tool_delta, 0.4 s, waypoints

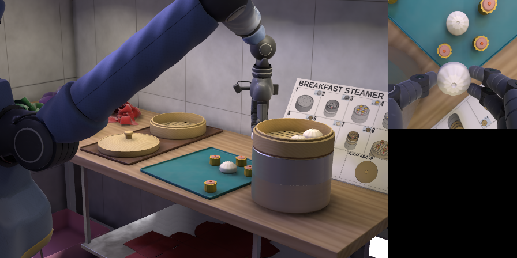R 206 495 1649, 1 100 2, 5 -2 100, 45, tips 0 -34 176, 15 34 178, -15 34 178. Base. Camera 1455, 0 28 96, 100 0 0

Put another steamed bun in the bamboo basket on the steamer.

R507432399501501502485t500508498i500493498m500494499
